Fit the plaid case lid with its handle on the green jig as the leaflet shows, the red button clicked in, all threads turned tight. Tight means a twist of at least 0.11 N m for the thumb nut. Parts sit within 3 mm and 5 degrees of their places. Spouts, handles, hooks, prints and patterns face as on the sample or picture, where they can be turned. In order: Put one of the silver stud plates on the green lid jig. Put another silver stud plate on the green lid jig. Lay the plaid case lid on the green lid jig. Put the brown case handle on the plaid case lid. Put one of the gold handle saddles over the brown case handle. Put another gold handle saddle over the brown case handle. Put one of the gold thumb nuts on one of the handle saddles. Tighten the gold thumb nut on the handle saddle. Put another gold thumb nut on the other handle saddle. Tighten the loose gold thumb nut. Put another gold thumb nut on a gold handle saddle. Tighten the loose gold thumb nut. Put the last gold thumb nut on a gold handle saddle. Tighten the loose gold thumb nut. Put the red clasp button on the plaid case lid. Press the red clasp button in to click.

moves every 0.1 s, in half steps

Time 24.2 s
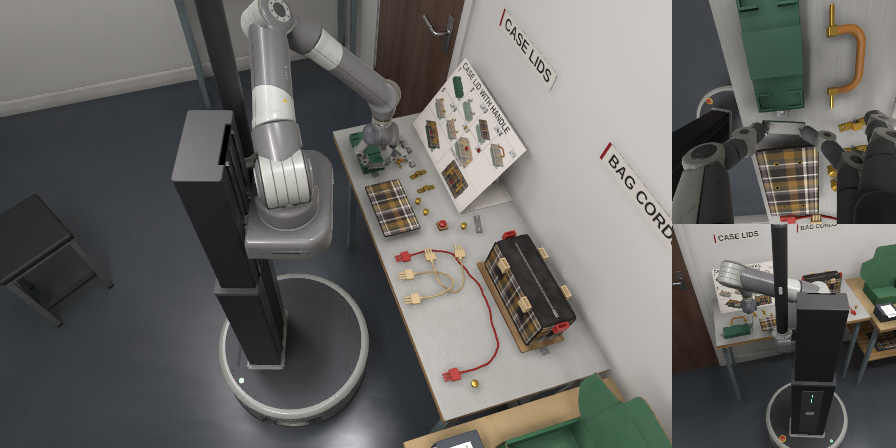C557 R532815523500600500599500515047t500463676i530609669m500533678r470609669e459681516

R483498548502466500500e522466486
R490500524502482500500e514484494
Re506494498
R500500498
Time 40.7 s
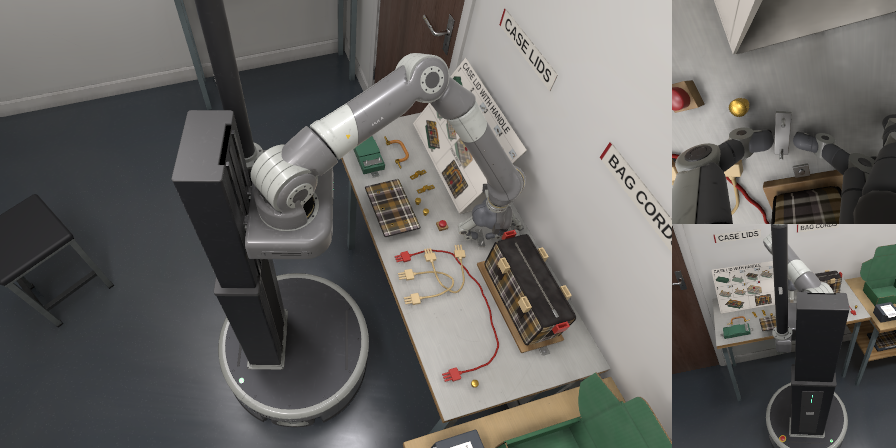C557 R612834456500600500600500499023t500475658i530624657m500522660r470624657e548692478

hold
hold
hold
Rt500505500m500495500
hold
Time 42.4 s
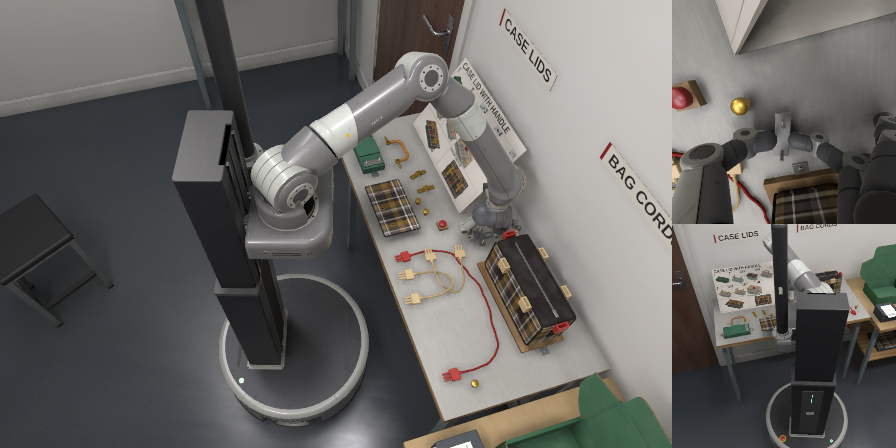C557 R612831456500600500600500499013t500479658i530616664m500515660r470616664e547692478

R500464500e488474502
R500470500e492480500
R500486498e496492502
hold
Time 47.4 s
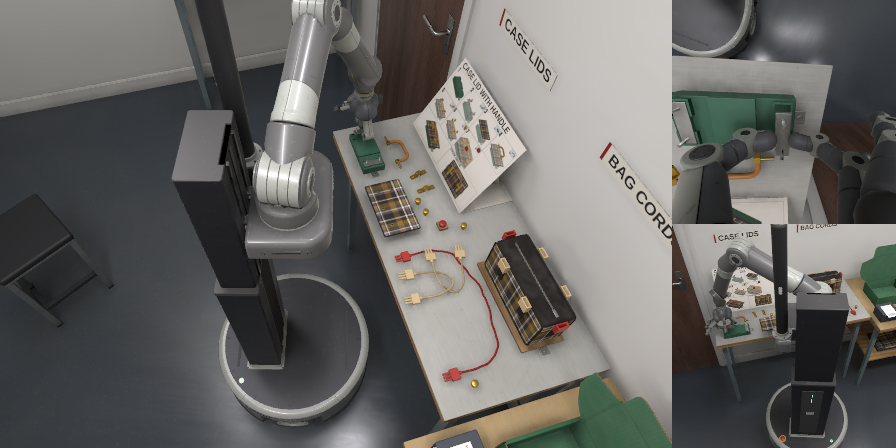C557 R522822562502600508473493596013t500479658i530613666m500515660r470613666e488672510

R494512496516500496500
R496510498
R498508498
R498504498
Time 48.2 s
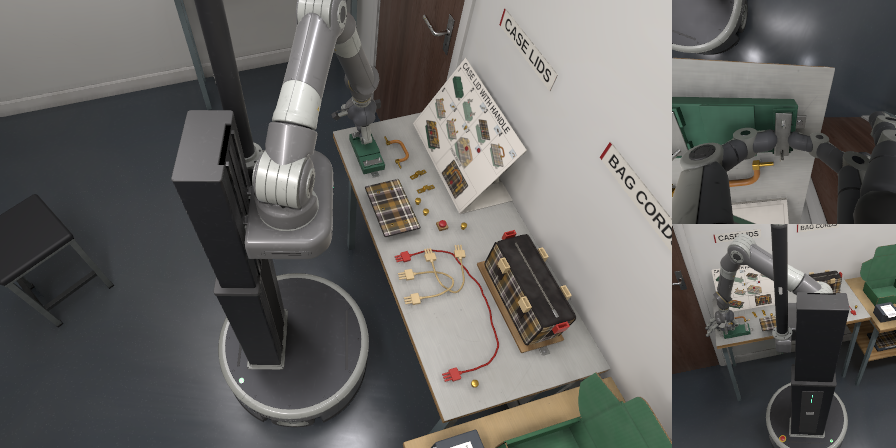C557 R521825561503599513473488596013t500480658i530613666m500515660r470613666e491672509

R500504500486500498500e458522521
R500504502482500500500
R500506502484500504500
R504504502490500504500
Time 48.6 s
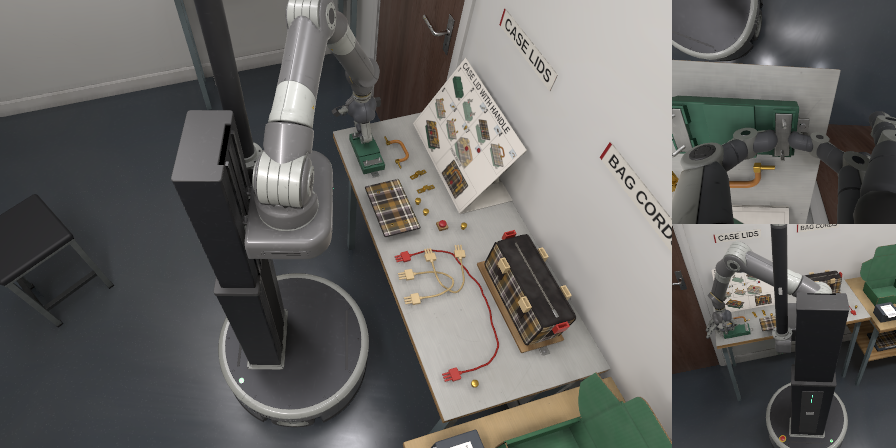C557 R521826561501600501473499596013t500480658i530613666m500515661r470613666e485677513

R502504502496500504500
hold
R500500500
hold
hold
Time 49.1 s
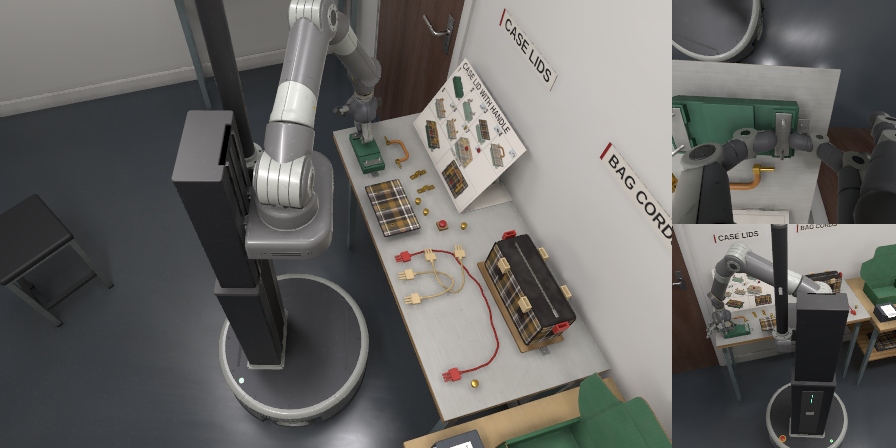C557 R521827561500600500473500596013t500480658i530613666m500515660r470613666e486678513

Rm500499500
Rt500501500m500499500
Rt500498500m500502500
Rt500497500m500503500
Rt500496500i500501500m500505500r500501500
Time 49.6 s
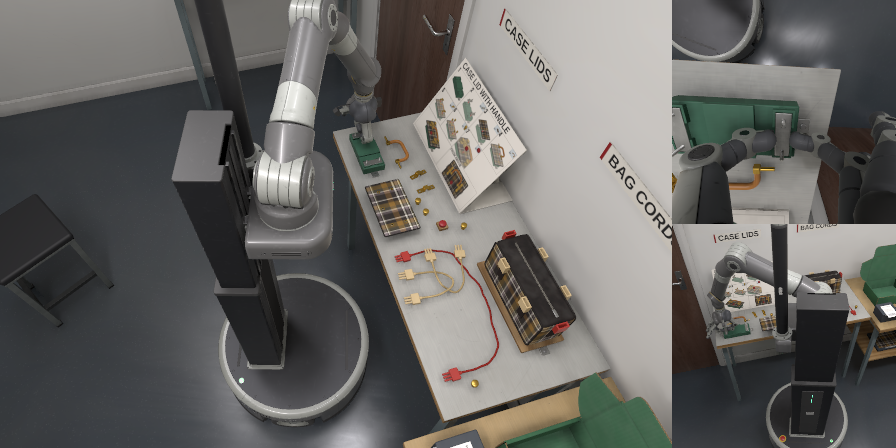C557 R521827561500600500473500596016t500478658i530613666m500517660r470613666e486678513

Rt500498500i500506496m500505500r500506496
Ri500508494m500503500r500508494
Ri500508494r500508494
R500490500i500506495r500506495
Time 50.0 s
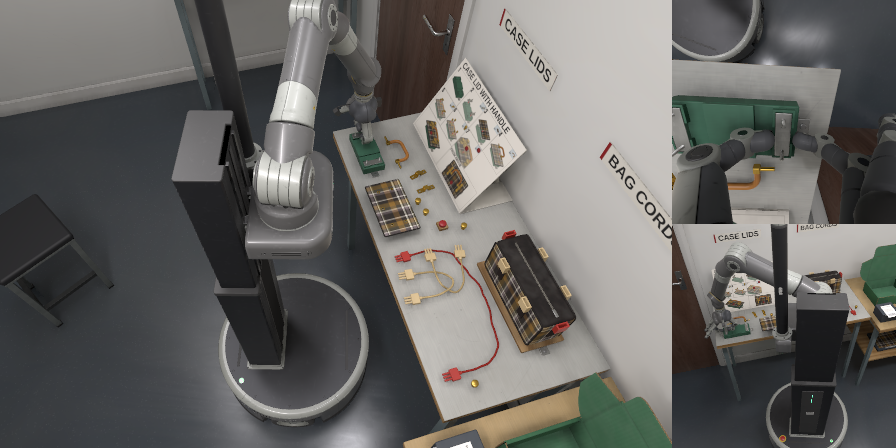C557 R521827561500600500473500596021t500476658i530623659m500521660r470622659e486678513

R500470500
R500456498i500501499r500501499
R500454498i500504496r500504496
R500466500
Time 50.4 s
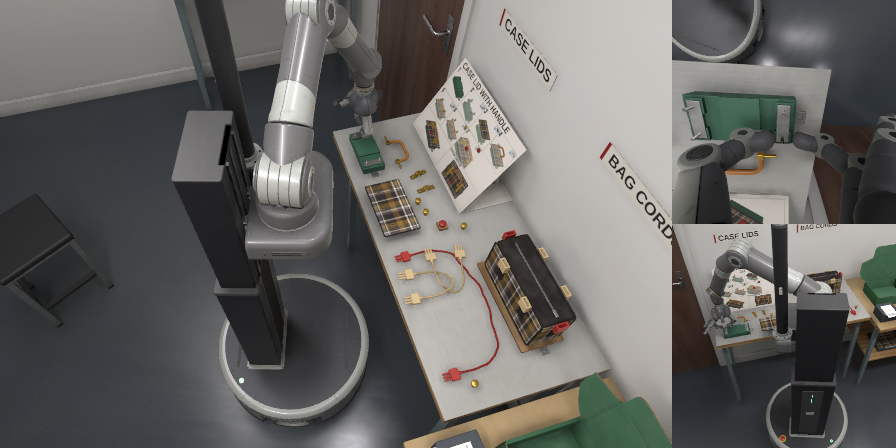C557 R521818561500600501473499596022t500476658i530622659m500521660r470622660e485672511

hold
Ri500504496r500503497
hold
Rr500503497
Rt500498503i500503498m500503503r500502499
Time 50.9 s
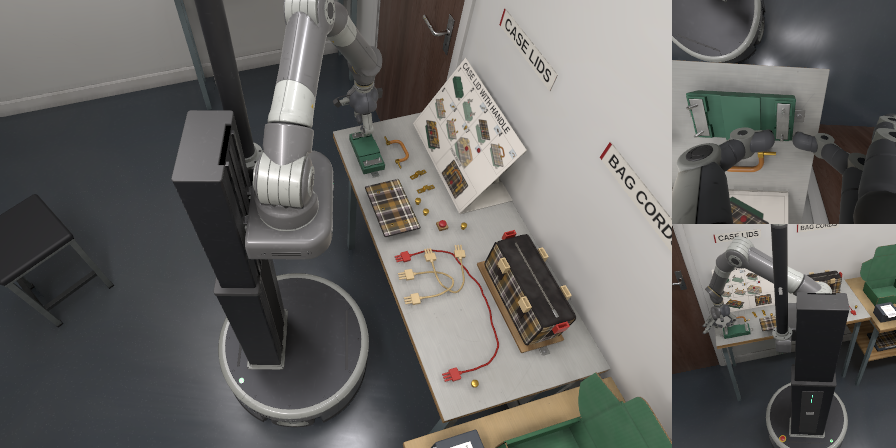C557 R521817561500600500473500596022t500476658i530622659m500521661r470621660e484671510

Rt500484514i500495504m500517513r500494504
Rt500458521i500481513m500542520r500482512
Rt500442515i500472517m500556514r500473516
R500498498t500448505i500475514m500549504r500476513
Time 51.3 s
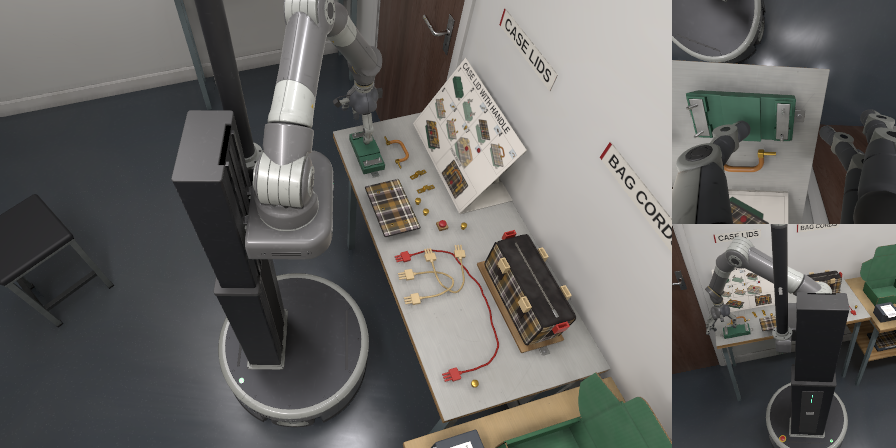C557 R521817561500600500473500596117t500431680i530601673m500571681r470600673e485671510

Rt500468497e492502504
Rt500485496m500513497
Rr500498501
Rm500502499
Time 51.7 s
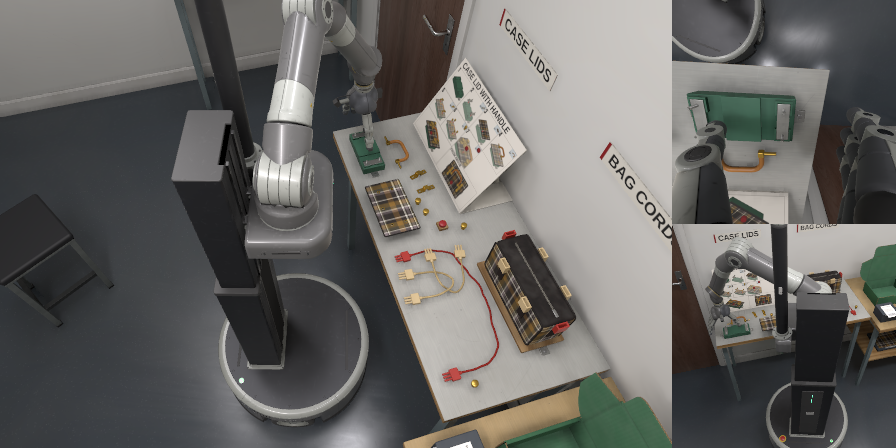C557 R521817561500600500473500596153t500408676i530591678m500590678r470591678e483671510

R506496484500510500500t500507499i500491500m500492499r500491500
R511492458500524500500t500511500i500487500m500488500r500488500
R519488430500538500500t500511500i500489500m500489500r500489500
R526484409500550500500t500507499i500496499m500496499r500496499
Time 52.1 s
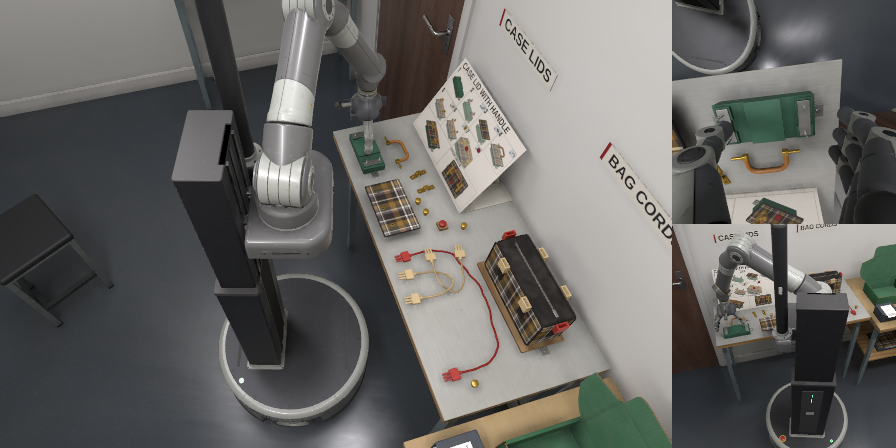C557 R524815550500600500495500600136t500419677i530578678m500578678r470578678e484667508

R528482397500558500500t500500499i500497500m500497500r500497500
R530482393498560500500t500500499
R528486393498558502500t500501500i500498500e511468472
R530488395500558502500t500501500m500498500r500498500
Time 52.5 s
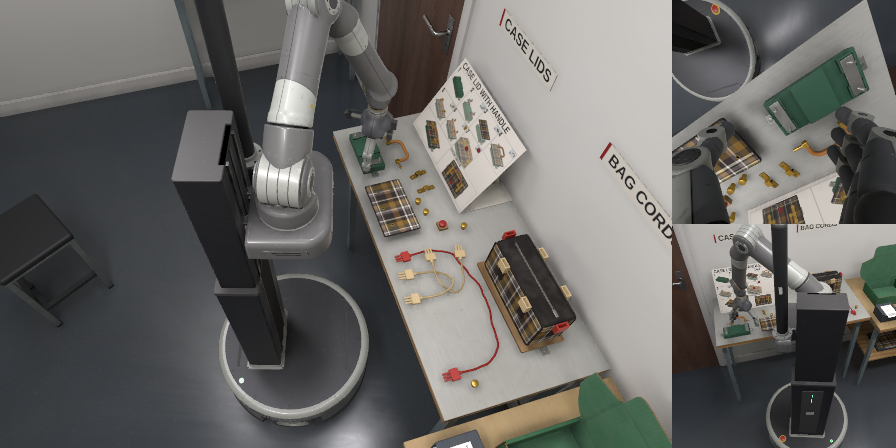C557 R531811526500600500540500592133t500420676i530576678m500576678r470576678e487658501

R530490395500558500500t500506502i500496501m500495501r500495501
R530492393498560500500t500503500i500499500m500499500r500499500
R528496393498560500500t500509502i500496501m500497501r500497501
R530498393498558500500t500499499i500501499m500502499r500502499e534486475
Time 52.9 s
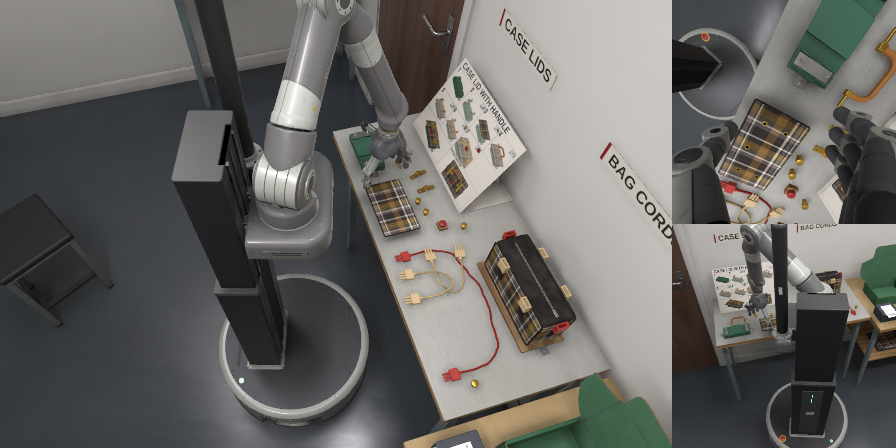C557 R538810503500600500577500564124t500426677i530573679m500573679r470573679e494652493

R530500393498558502500e538490475
R528500397500558502500e543492471
R524512416500548500500m500501500r500501500
R515530448498528500500i500501500
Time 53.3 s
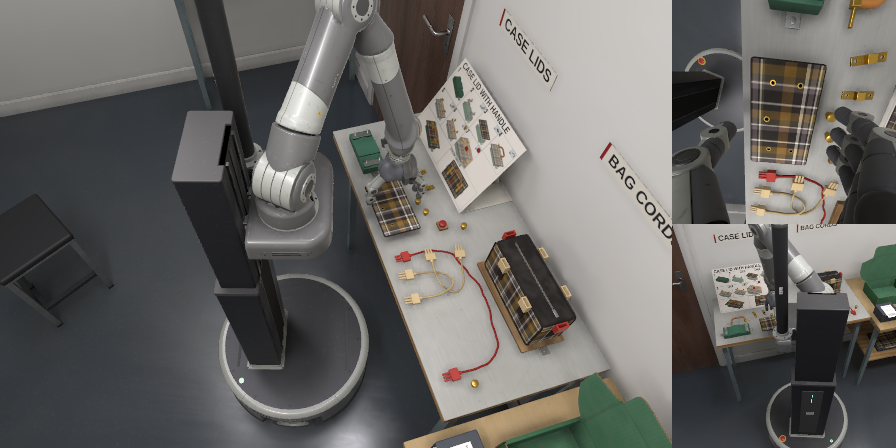C557 R543812483500600501596500529130t500422676i530575678m500575678r470576678e504651487

R506532476498512500500
R500516496
R500504498
hold
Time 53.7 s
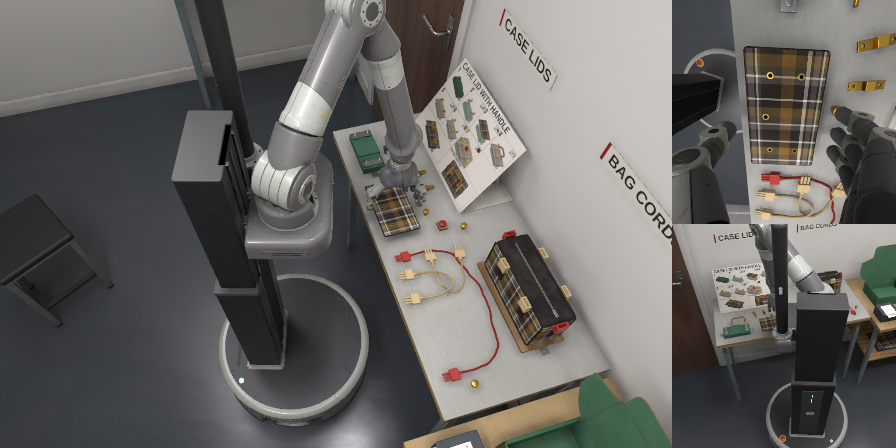C557 R544815481500600500596500526130t500423676i530576678m500575678r470576678e509653487

hold
hold
hold
R500500502
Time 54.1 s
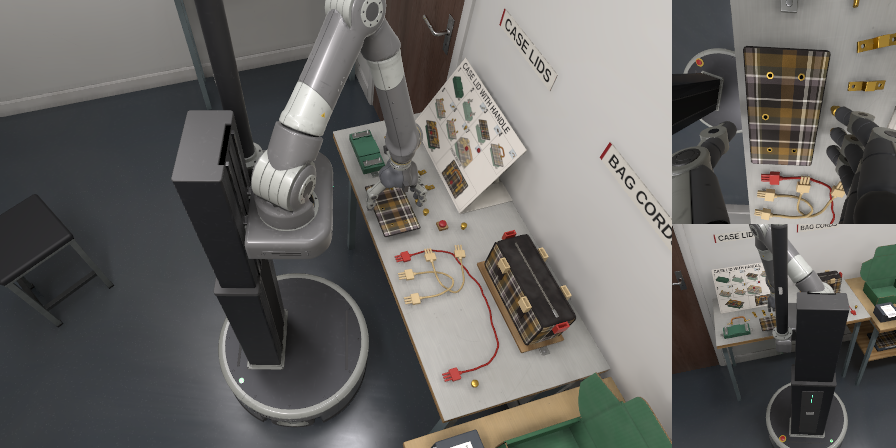C557 R544815481500600500596500527130t500423676i530576678m500575678r470576678e510654487

hold
hold
hold
R500520500
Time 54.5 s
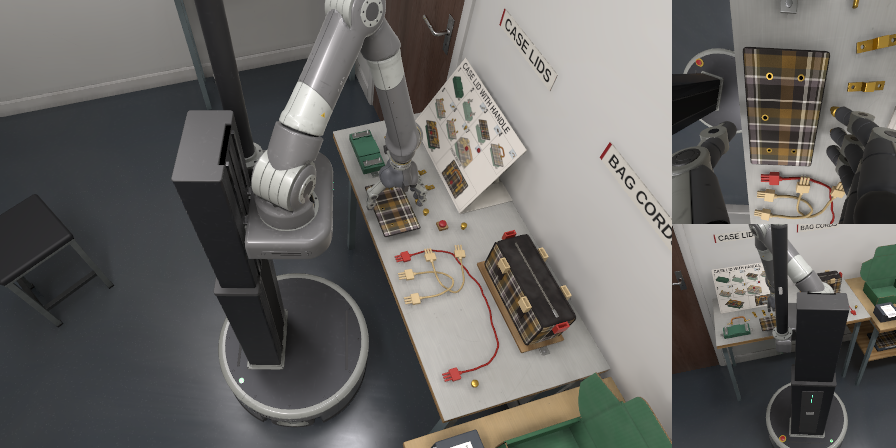C557 R544816481500600500596500527130t500423676i530576678m500575678r470576678e509654487

R500542500
R502546500
R500538498
R498520498
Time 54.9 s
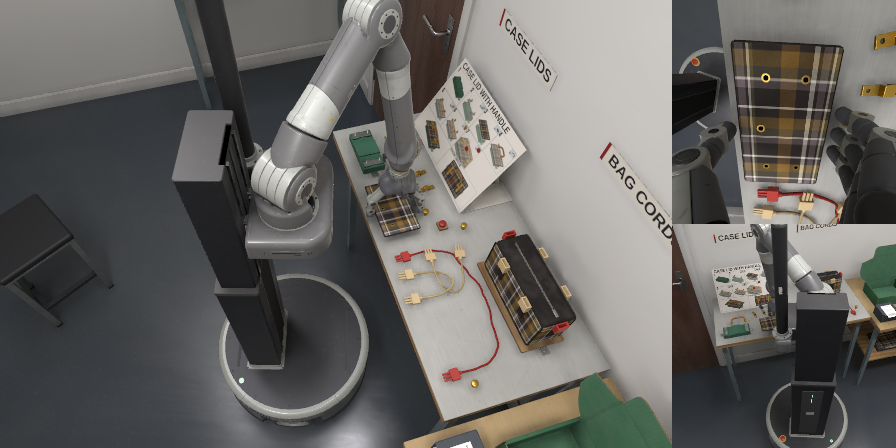C557 R544825481499600500596501527130t500423676i530576678m500575678r470576678e518660487

hold
hold
hold
R500500500t500504500i500495500m500496500r500496500
Rt500505500i500494500m500495500r500495500
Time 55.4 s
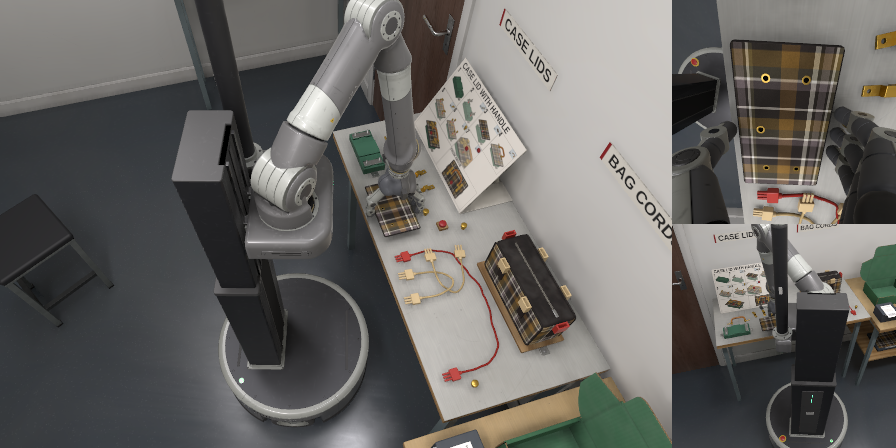C557 R544825481500600500596500527126t500424676i530573678m500573678r470574678e519660486

Ri500494500m500495500r500495500
Rt500503500i500494500m500495500r500495500
Ri500494500m500495500r500495500
Rt500498500i500499500m500495500r500495500
Rm500494500r500495500
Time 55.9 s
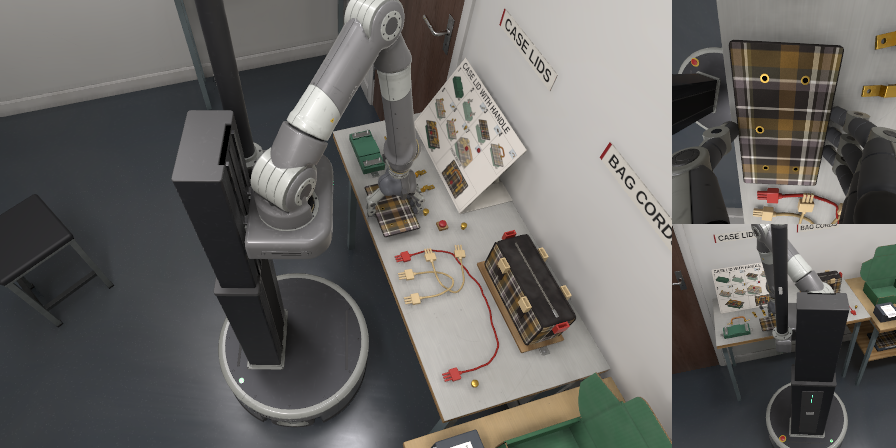C557 R544825481500600500596500527118t500427676i530567678m500568678r470568678e519660486

Rt500503500i500497500m500499500r500499500
Rt500511502i500494501m500498501r500498501
Rt500518502i500491501m500495501r500495501
Rt500518502i500491501m500492501r500492501
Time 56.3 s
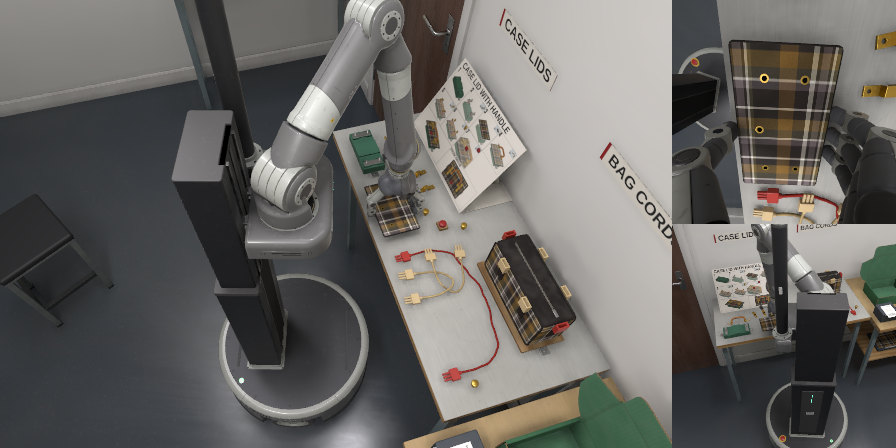C557 R544825481499600500596501527116t500428676i530566678m500567678r470567678e519660486

Rt500517501i500489501m500490501r500490501
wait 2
R500486500
R500470500
R500460500
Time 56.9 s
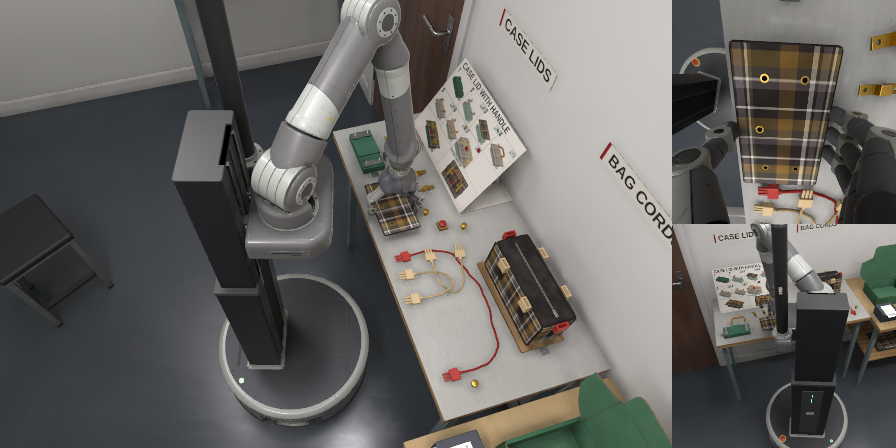C557 R544822481500600500596500527115t500428676i530566678m500566678r470566678e516658486

R500460500
R500476500
hold
R500500500
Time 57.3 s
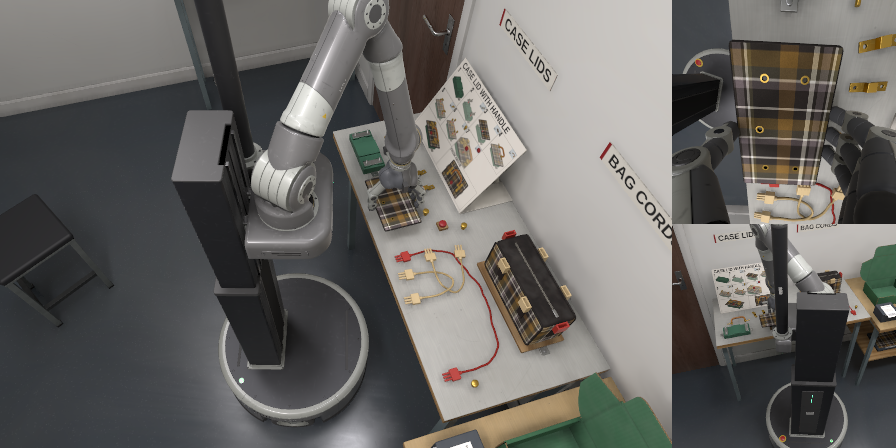C557 R544817481500600500596500526115t500428676i530566678m500566678r470566678e511654486

hold
R498498504
R494498524
R489496546e459508533
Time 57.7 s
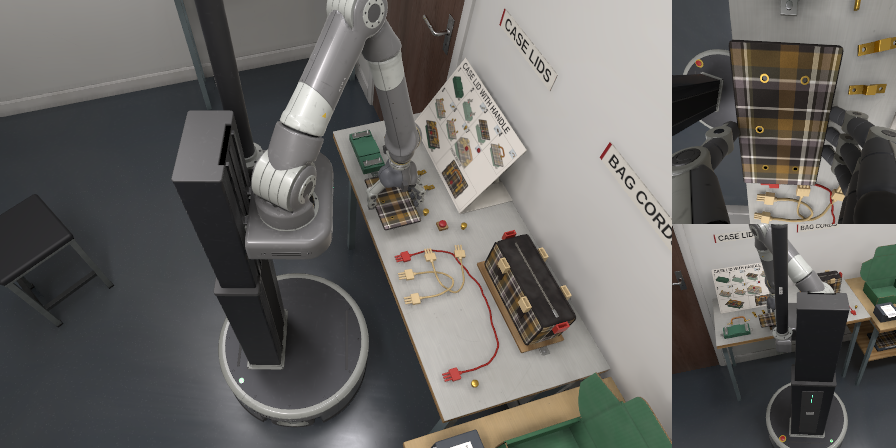C557 R543816484499600500596500527115t500428676i530566678m500566678r470566678e509654488

R479496570e439512545
R474494587e429514547
R474496593
R476496594500500498500
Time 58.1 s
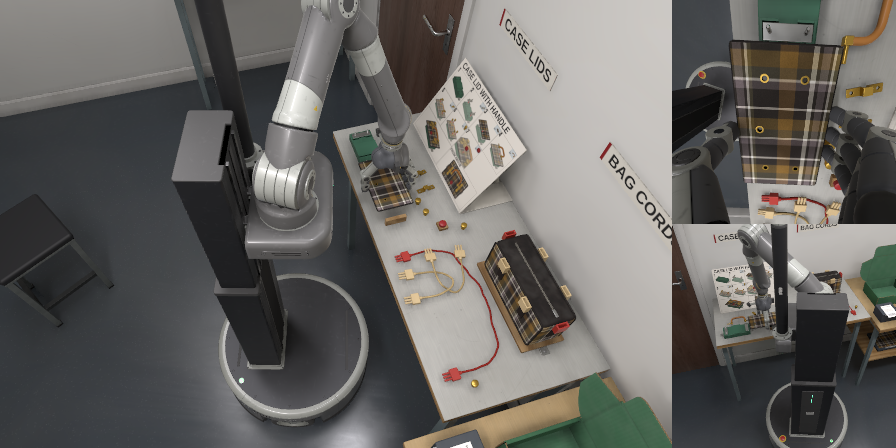C557 R538815501499600500596501526115t500428676i530566678m500566678r470566678e495658498

R476498594
R474500595
R474502593e445530533
R474502593e447532531
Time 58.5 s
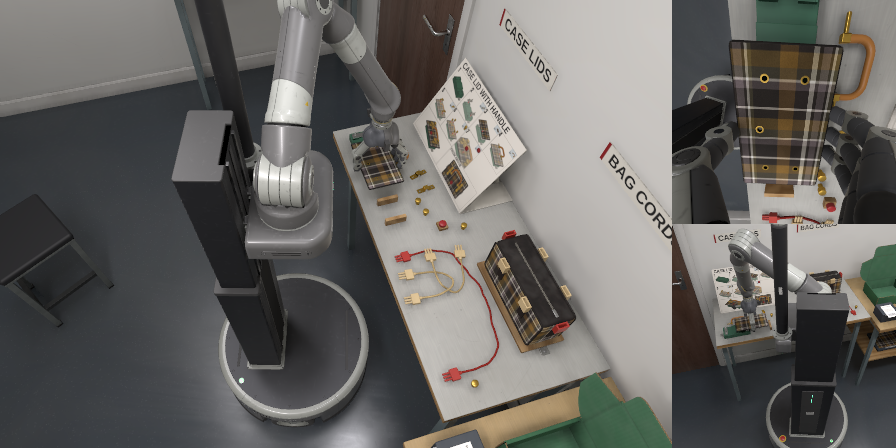C557 R533815523500600499596500526115t500428676i530566678m500566678r470566678e481664506

R474504593e454534527
R476506586e462534523
R483504568
R489502546
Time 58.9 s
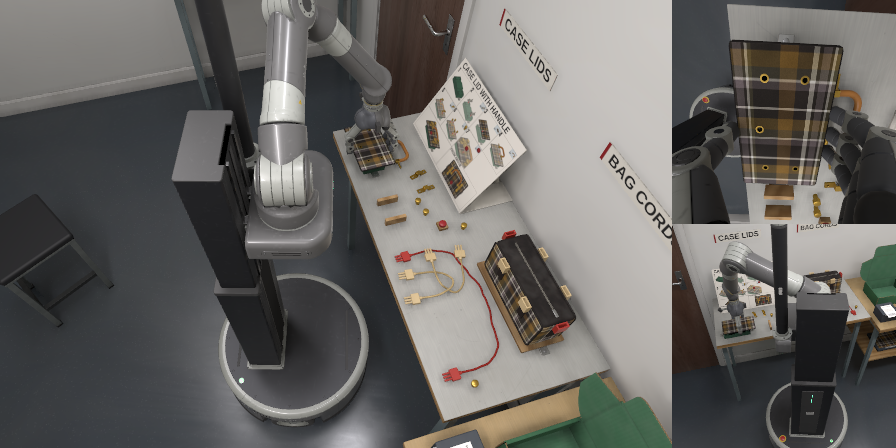C557 R527817541500600499596500526115t500428676i530566678m500566678r470566678e472671511

R494500522
hold
hold
hold
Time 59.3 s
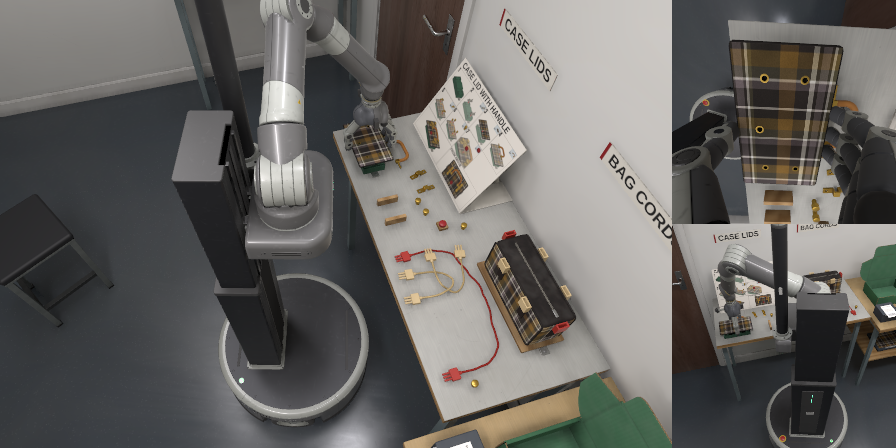C557 R527817544500600500596500526115t500428676i530566678m500566678r470566678e471672512

R498500500
hold
R498500498
hold
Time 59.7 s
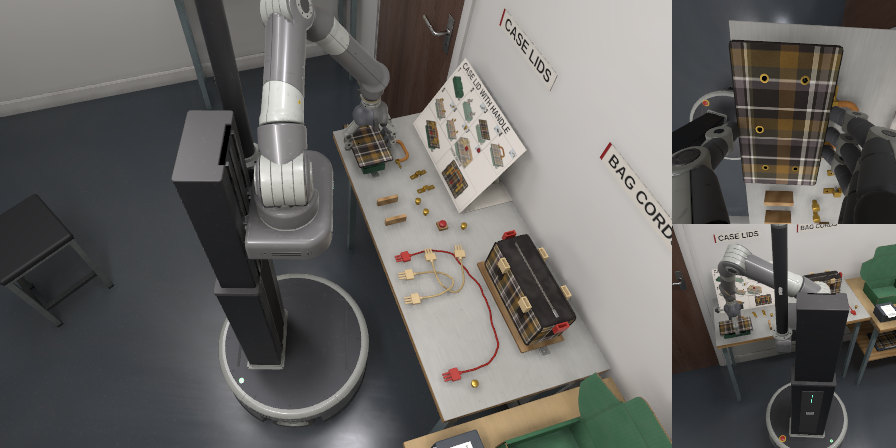C557 R526817544500600500596500526115t500428676i530566678m500566678r470566678e471672512

hold
hold
R500508500
R502516500500500502500
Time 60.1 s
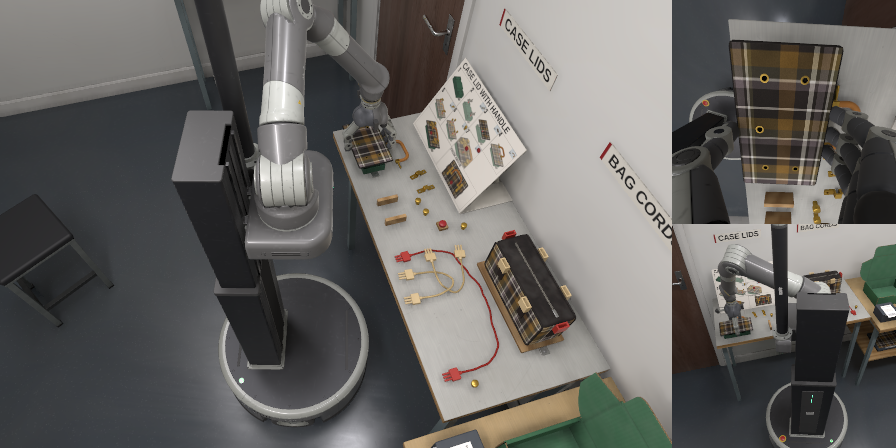C557 R526818544500600500596500527115t500428676i530566678m500566678r470566678e472672512

R502516500
R502512500
R500510500
R500512500
